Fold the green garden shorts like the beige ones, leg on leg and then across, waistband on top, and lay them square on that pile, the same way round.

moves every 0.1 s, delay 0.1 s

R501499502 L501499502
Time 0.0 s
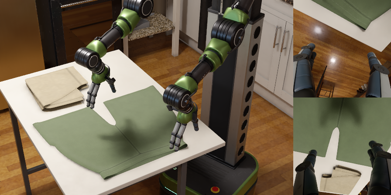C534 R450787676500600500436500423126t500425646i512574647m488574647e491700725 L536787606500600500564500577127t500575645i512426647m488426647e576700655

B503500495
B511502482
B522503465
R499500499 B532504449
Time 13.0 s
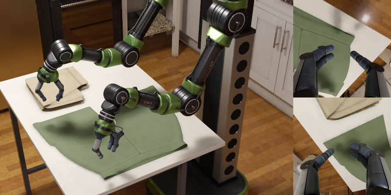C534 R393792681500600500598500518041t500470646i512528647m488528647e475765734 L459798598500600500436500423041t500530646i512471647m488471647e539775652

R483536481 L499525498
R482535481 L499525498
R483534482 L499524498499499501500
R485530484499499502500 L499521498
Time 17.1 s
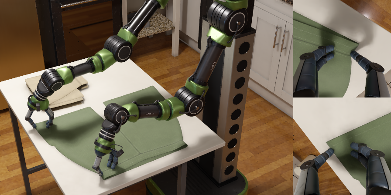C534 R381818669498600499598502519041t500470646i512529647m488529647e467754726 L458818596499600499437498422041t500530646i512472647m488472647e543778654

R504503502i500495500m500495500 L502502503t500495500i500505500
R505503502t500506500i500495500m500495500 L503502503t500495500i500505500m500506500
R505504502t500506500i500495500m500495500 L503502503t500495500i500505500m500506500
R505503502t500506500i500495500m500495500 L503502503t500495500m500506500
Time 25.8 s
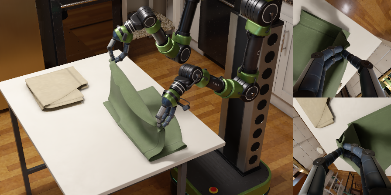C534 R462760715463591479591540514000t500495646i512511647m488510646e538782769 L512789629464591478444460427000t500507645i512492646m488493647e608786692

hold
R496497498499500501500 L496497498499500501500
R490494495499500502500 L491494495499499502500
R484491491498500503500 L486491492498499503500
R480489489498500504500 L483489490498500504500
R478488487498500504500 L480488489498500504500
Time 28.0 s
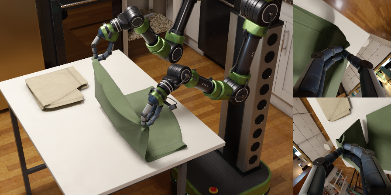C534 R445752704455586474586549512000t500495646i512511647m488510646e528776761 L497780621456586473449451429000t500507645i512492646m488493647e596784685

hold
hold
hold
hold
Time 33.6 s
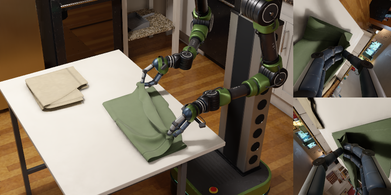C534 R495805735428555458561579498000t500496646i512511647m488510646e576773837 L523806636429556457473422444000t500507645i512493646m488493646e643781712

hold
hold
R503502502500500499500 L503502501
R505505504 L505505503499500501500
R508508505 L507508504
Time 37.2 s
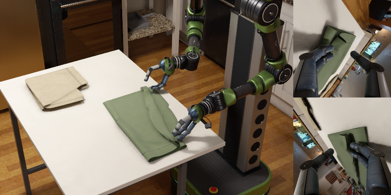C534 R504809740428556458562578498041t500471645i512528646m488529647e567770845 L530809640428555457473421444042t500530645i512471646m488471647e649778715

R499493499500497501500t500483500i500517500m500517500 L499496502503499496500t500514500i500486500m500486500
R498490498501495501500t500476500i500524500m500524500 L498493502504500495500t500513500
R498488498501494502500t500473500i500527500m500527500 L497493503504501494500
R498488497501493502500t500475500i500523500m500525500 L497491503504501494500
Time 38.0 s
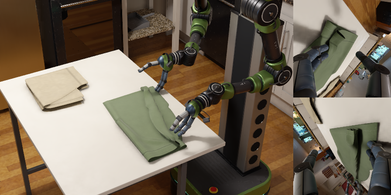C534 R502803738432554451560580506126t500427646i512571647m488572647e575767846 L529805641435566461465430438070t500544646i512458646m488457647e648779713

R497489494503492503500i500502500 L495492506506501491500
R496491493503492503500m500501500 L495494507506501491500
R496492492504491502500 L495495507507501490500
R496494491504491502500 L495496507507501490500
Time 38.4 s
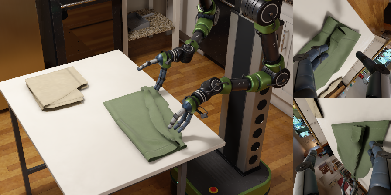C534 R502800736434554447557581513126t500425646i512574647m488574646e583766844 L528803643441573466459436434070t500544646i512458646m488457647e645780710

R495495489505490501500 L494497508507501490500
R494496488506490502500 L494498508507501489500
R493496486506489502500 L493498508508501489500
R493496484507489502500 L493499508508501489500
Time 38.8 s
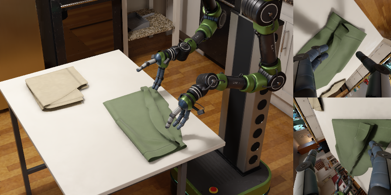C534 R500798732440556443553581525126t500425646i512574647m488574646e591767838 L526802646451583473451448430070t500544646i512457646m488457647e640782707

R493497483507488501500 L492499509508501489500
R492497481508487501500 L492500510508501489500
R492497481508486502500 L491499510508500489500
R492496480509486502500 L491499510508500489500
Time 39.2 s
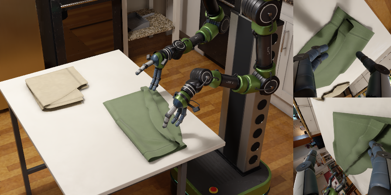C534 R497797726447560440547580538126t500425646i512574647m488574646e594771830 L523802649461590482445461426070t500544646i512457646m488457647e632785703

R492496480509486502500 L490499509508501489500
R492497480510486502500 L490500509508501489500
R493498481511485502500 L490500509508501488500
R493498482512485502500 L491500510508500488500
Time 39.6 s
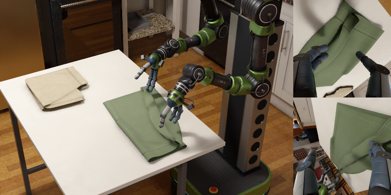C534 R495796720455565439538576553126t500425646i512574647m488574646e592776821 L520803652473596490440475424070t500544646i512457646m488457647e622786699

R494498483513485501500 L491500510508501488500
R494499485513485501500 L491500509508501489500
R495500486514485500500 L492500508508501489500
R495504486515485500500 L492500508507500489500
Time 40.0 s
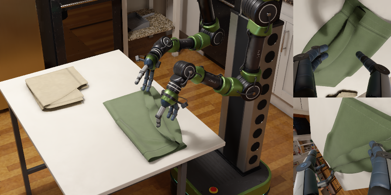C534 R493796714464573442526567569126t500425646i512574647m488574646e585780812 L517803655486599499437490423070t500544646i512457646m488457647e612787695

R496507486516485499500 L493500507507500489500
R496511486516485498500 L493501507507500490500
R496513487517485497500 L494502506507501490500
R497514489517486497500 L495503506507501490500
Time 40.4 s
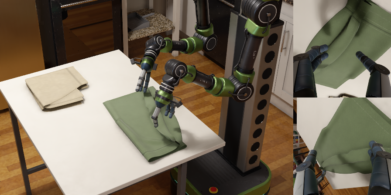C534 R491799710474583451514554583126t500425646i512574647m488574646e576784804 L515803658498600507437504423070t500544646i512457646m488457647e602786692

R497515491518487496500 L495504505507501490500
R498514493518488496500 L495506505507500491500
R499513495518488496500 L495507505507500491500
R500512497518489495500 L496507504506500492500
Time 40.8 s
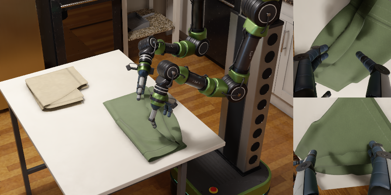C534 R490805707484592465502535594126t500425646i512574647m488574646e565786796 L513805660509599515437517424070t500544646i512457646m488457647e594784689

R500512498518489495500 L497507504505500493500
R500511498518490494500 L497507504
R500511499517491494500 L498508504
R500510499516492494500 L498507504
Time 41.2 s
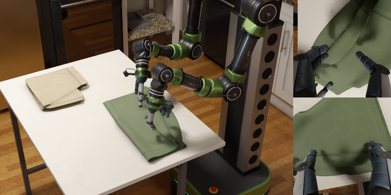C534 R490809706492598483492516598126t500425646i512574647m488574646e555787788 L512808661516597520439526425070t500544646i512457646m488457647e590783688

R500510499514493494500 L498507503
R501509499511495495500 L498506503
R501509500 L498506502
R501506500503499498500
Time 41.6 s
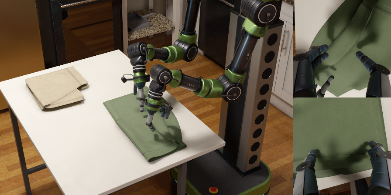C534 R490812706499600498485502599126t500425646i512574647m488574646e548786781 L511810662516597520439526425070t500544646i512457646m488457647e590783688

hold
L501500501
hold
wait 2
R501502501 L502502501
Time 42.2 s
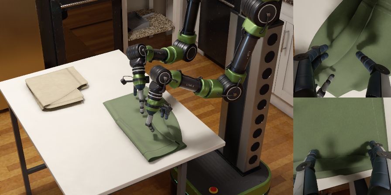C534 R490814706500600500485500599126t500425646i512574647m488574646e547785780 L511811662516597520439526425070t500544646i512457646m488457647e590783688

R502504501 L503505501
R504506502 L505507502
R506507502 L506507502
R508506503 L508506503
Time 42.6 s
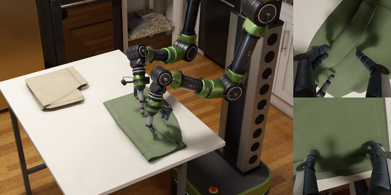C534 R491815707500600500485500599126t500425646i512574647m488574646e548785781 L512813662516597520439526425070t500544646i512457646m488457647e591784688

R510504503 L510503503
R512501503 L512501504
R514500504 L514500504
R515500504 L516500504
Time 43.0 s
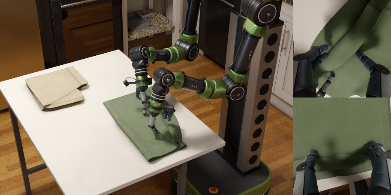C534 R494817707500600500485500599126t500425646i512574647m488574646e550786782 L515814663516597520439526425070t500544646i512457646m488457647e594784689

R516500505 L517500505
R517499505 L518499505
R518499505 L519499505
R519499505 L519499505
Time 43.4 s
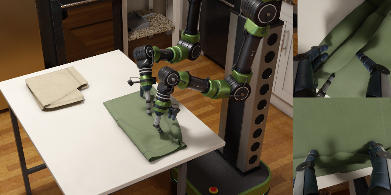C534 R499817709500600500485500599126t500425646i512574647m488574646e553786785 L520814665516597520439526425070t500544646i512457646m488457647e599785691

R518499505 L519500505
R518499506 L519500506
R518499505 L519499506
R519499505 L519498506
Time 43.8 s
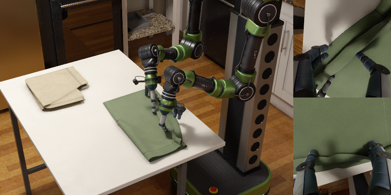C534 R505816710500600500485500599126t500425646i512574647m488574646e557787789 L526814666516597520439526425070t500544646i512457646m488457647e604786692

R519499505 L519498505
R518498506 L520498505
R518498506 L520498505
R518496505 L519497505
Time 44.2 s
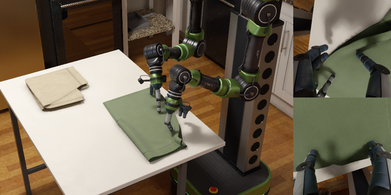C534 R510816712500600500485500599126t500425646i512574647m488574646e560787792 L531814668516597520439526425070t500544646i512457646m488457647e610787694

R519496505 L519496506
R519495505 L519495506
R518495505 L519494506
R517493505 L518492505
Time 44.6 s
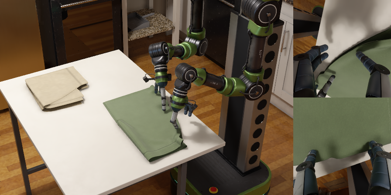C534 R516815714500600500485500599126t500425646i512574647m488574646e563787796 L538812670516597520439526425070t500544646i512457646m488457647e615787696

R516491505 L517491505
R514490505 L515490504
R512490504 L513490504
R508493503
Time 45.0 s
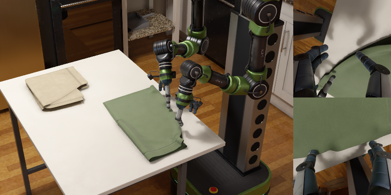C534 R521812715500600500485500599126t500425646i512574647m488574646e564786799 L544810671516597520439526425070t500544646i512457646m488457647e620787697

hold
hold
R501499500 L501499500
hold
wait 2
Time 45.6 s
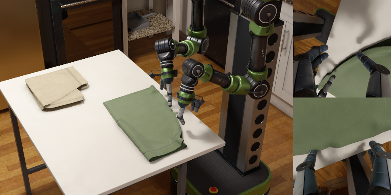C534 R523811715500600500485500599126t500425646i512574647m488574646e565786800 L545808671516597520439526425070t500544646i512457646m488457647e621786698

L501499501
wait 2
R501498494t500508500i500492500m500491500 L504498498
R501495488500499500500t500512500i500488500m500487500 L508497494499499500500
R501493481i500489500m500488500 L511496490498498501500
R500492477500498500500t500510499i500490499m500489499 L514495487498497501500
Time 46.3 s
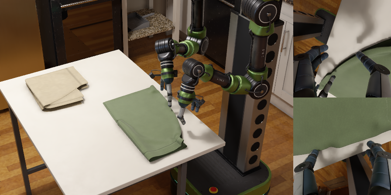C534 R523811714500600500485500599117t500432646i512566647m488566647e564786799 L546808671516597520439526425070t500544646i512457646m488457647e621786698

R500492473t500511500i500490500m500489500 L515494485497497502500
R500491471500498501500t500511500i500489500m500488500 L517493483497497502500
R500491468t500511500i500489500m500487500 L518493482496497502500
R500490467500498501500t500511500i500489500m500488500 L519493481497496502500
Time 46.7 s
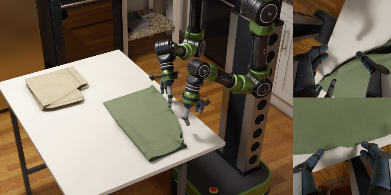C534 R523808706500600500483500599091t500445646i512554647m488552647e559787791 L550806666514597518441522422070t500544646i512457646m488457647e624786700

R500491465500498500500t500511500i500489500m500488500 L519492480496496502500
R500492463500497500500t500511500i500488500m500488500 L519492480496496502500
R499493461t500511500i500488500m500495500 L519492480496496502500
R499495460500498500500t500505500i500495500m500495500 L520492480496496502500
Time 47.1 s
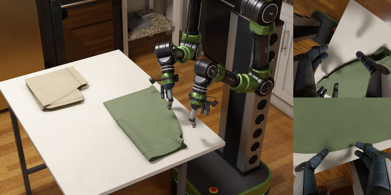C534 R522806694500600501481499598063t500458646i512540647m488538647e554786781 L556804659511598515444518419070t500544646i512457646m488457647e627786703

R499496459500498500500t500505500i500495500m500497500 L519492481497496502500
R500498459500497500500t500506499i500496499m500494499 L518493482497497502500
R500498458t500503500i500498500m500498500 L517494483497497502500
R499499457499497500500t500506498i500495499m500495499 L515494484497497502500
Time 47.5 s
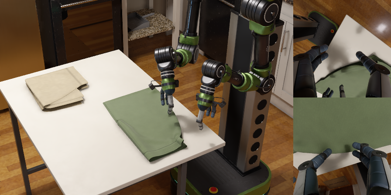C534 R522804682500600501478499598051t500465646i512534647m488533647e549784769 L561802653508599512447514416070t500544646i512457646m488457647e628785706

R499499457t500499500i500501500m500501500 L514494487497497502500
R499500457499497500500i500501500 L511495489
R499500458m500502501 L508496493498498501500
R499500458500498500500 L505498497499499500500
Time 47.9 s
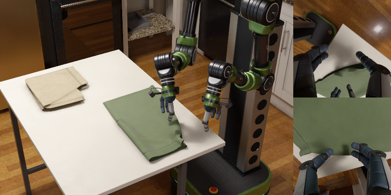C534 R521804666500600501475499597046t500468645i512531646m488531646e546780758 L566800647505599509450510414070t500544646i512457646m488457647e628785708

R500500459500498501500 L502499500
R500500461500498501500
R500500463500497500500
R499501466
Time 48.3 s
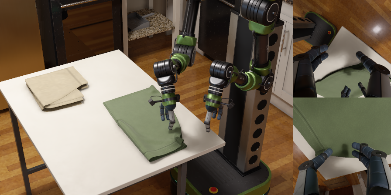C534 R521805652499600502473498596048t500467645i512532646m488532647e544774747 L567800646505600508451509414070t500544646i512457646m488457647e628785709

R499502468499498500500
R499504471499498500500
R500507473
R500510476
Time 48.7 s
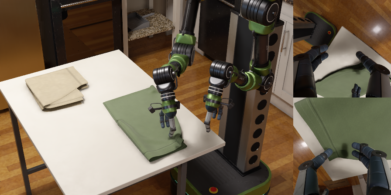C534 R521806641500600502470498595048t500467645i512532646m488532647e542768737 L567800646505600508451510414070t500544646i512457646m488457647e628785709

R500512479500499501500
R500512482
R500508489
R500504495499499500500
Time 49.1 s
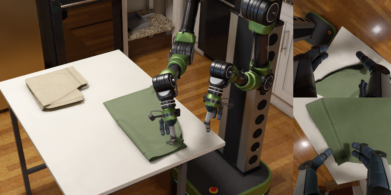C534 R521810633499600502469497595048t500467645i512532646m488532647e541763731 L567800646505600508451510414070t500544646i512457646m488457647e628785709

hold
hold
hold
hold
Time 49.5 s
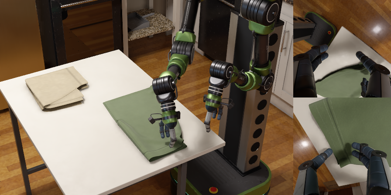C534 R521811632499600502468498595048t500467645i512532646m488532647e540762730 L567800646505600508451510414070t500544646i512457646m488457647e628785709

hold
hold
R500498502
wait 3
R500500501
R500505502
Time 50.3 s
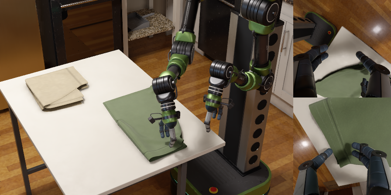C534 R520811632499600502468498595048t500467645i512532646m488532647e540762730 L567800646505600508451510414070t500544646i512457646m488457647e628785709

R500511502
R500515503
R500515503
R500514503
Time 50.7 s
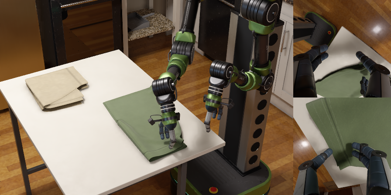C534 R520813632499600502468498595048t500467645i512532646m488532647e540762731 L567800646505600508451510414070t500544646i512457646m488457647e628785709

R500513502
R500510502
R501507501
R501506502
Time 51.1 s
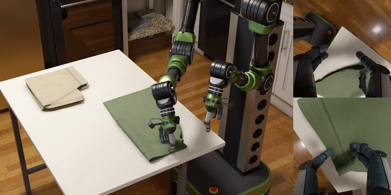C534 R520818633499600502468498595047t500467645i512532646m488532647e540763731 L567800646505600508451510414070t500544646i512457646m488457647e628785709

R500505502
R500504502
R500503502
hold
Rt500499501
hold
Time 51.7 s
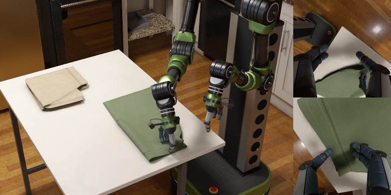C534 R520818633499600501468499595047t500468646i512532646m488532647e540763731 L567800646505600508451510414070t500544646i512457646m488457647e628785709

Rt500498501
Ri500500501
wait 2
R500503502t500505500i500494500m500495500
R500503504
R500503505t500505500m500495500
R499503506t500505500i500494500m500495500
R499502506t500505500i500494500m500495500
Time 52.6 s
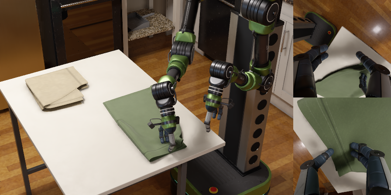C534 R520818633499600501468499595042t500470646i512529647m488529647e540763731 L567800646505600508451510414070t500544646i512457646m488457647e628785709

R499503506t500505500i500494500m500495500
R499503506t500505500i500494500m500495500
R499503506t500506500i500494500m500495500
R499503506i500494500m500495500
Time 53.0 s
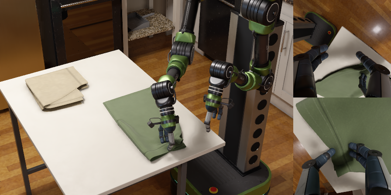C534 R520818634499600501468499595032t500475646i512524647m488524647e540764733 L567800646505600508451510414070t500544646i512457646m488457647e628785709

R499503506t500506500i500494500m500495500
R499503506t500506500i500493500m500495500
R499503506t500506500i500493500m500494500
R499503507t500506499i500493499
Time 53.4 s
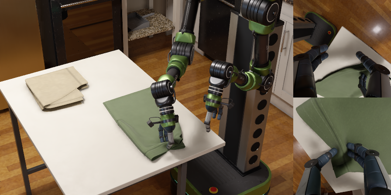C534 R519818635499600501468499595022t500480646i512519647m488519647e540765734 L567800646505600508451510414070t500544646i512457646m488457647e628785709

R499503507t500501500i500492499m500494500
Rt500501499i500492499m500494499
Rm500494499
R500504503i500493499m500494499
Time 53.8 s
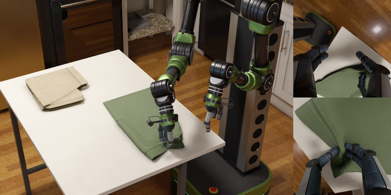C534 R519818636499600501468499595017t500481646i512514647m488515647e540766735 L567800646505600508451510414070t500544646i512457646m488457647e628785709

Rt500502500i500498499
R500503503t500501500m500495500
Rm500495500
Rm500494499
Rm500493499
Rt500503499m500497499
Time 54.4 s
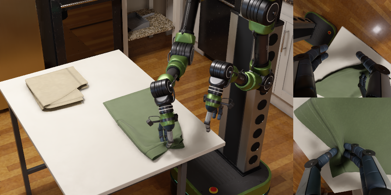C534 R519818637499600501468499595015t500478646i512512647m488509648e540766735 L567800646505600508451510414070t500544646i512457646m488457647e628785709

Rt500514495i500490496m500490495
Rt500524489i500482492m500482491
Rt500530485i500477489m500477488
Rt500524487m500479489
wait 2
R500494502499500500500
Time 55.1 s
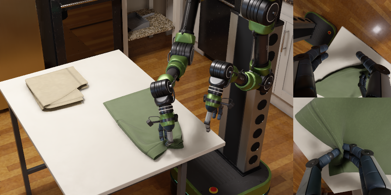C534 R519818637499600501468498595003t500486643i512507645m488506646e541766735 L567800646505600508451510414070t500544646i512457646m488457647e628785709

R499489503499500499500
R498482505497500498500
R498476506497500498500
R497472508496500498500i500482491
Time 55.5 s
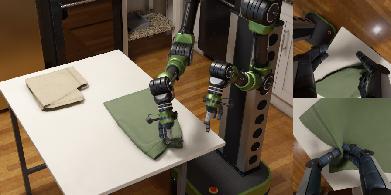C534 R518815638500600500468500595003t500486643i512507645m488506646e540766736 L567800646505600508451510414070t500544646i512457646m488457647e628785709

R497470509496500498500
R495469510495500497500
R494469511495500497500
R493470513495500497500
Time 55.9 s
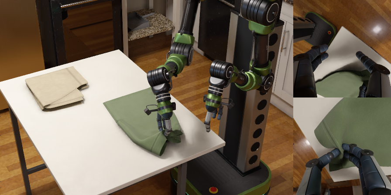C534 R517805640503600495468506595003t500486643i512507645m488506646e540768739 L567800646505600508451510414070t500544646i512457646m488457647e628785709

R493471514496500497500
R493473514496500498500
R493475514496500498500
R493479513496500498500
